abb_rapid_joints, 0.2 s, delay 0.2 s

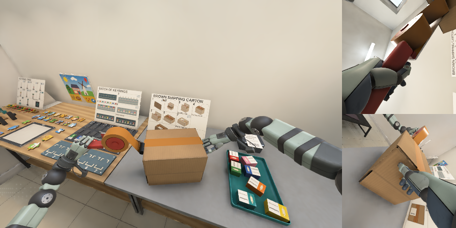R joints 114 21 60 66 33 -59 -113, 554 -50 135, -2 11 -99, -16 98 11, 0, tips 54 80 67, 19 68 88, 4 69 93, -11 66 88. L joints 139 133 44 106 -16 -45 -150, 410 492 216, 99 6 13, 6 63 -78, 0, tips 48 -51 88, 17 -29 91, 3 -21 66, -6 -16 63. Torso joints 612. Base. Head 17 32. Camera 139 29 587, 81 25 -53, 30 -95 0
T_ROB_R: MoveAbsJ [113.9,20.7,59.5,66.3,33.5,-58.8,-112.9], vmax, fine, tool0;
T_ROB_R: g_MoveTo 0.0;
T_ROB_R: Set_thumb [54.2,80.2,67.5];
T_ROB_R: Set_index [19.4,67.5,88.1];
T_ROB_R: Set_middle [3.8,69.4,92.9];
T_ROB_R: Set_ring [-11.0,66.0,88.5];
T_ROB_L: MoveAbsJ [139.5,132.7,43.6,105.8,-15.6,-45.3,-150.0], vmax, fine, tool0;
T_ROB_L: g_MoveTo 0.0;
T_ROB_L: Set_thumb [47.9,-50.6,87.9];
T_ROB_L: Set_index [17.0,-29.2,90.7];
T_ROB_L: Set_middle [3.2,-21.0,66.2];
T_ROB_L: Set_ring [-6.4,-16.2,62.7];
Set_torso [612.1];
Set_base [0.0,0.0,0.0];
Set_head [17.4,32.0];

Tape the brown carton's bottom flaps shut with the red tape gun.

T_ROB_R: MoveAbsJ [114.0,20.2,59.3,66.4,33.6,-58.7,-113.0], vmax, fine, tool0;
T_ROB_R: Set_thumb [54.0,79.7,67.0];
T_ROB_R: Set_index [19.3,67.4,88.0];
T_ROB_R: Set_middle [3.8,73.4,92.9];
T_ROB_R: Set_ring [-11.0,66.2,88.5];
T_ROB_L: MoveAbsJ [140.3,133.7,40.9,107.3,-18.6,-43.0,-147.9], vmax, fine, tool0;
T_ROB_L: Set_thumb [42.6,-63.1,80.4];
T_ROB_L: Set_index [17.0,-27.1,88.7];
T_ROB_L: Set_middle [3.9,-20.4,60.5];
T_ROB_L: Set_ring [-5.2,-15.4,56.5];
Set_base [0.0,-0.1,0.0];
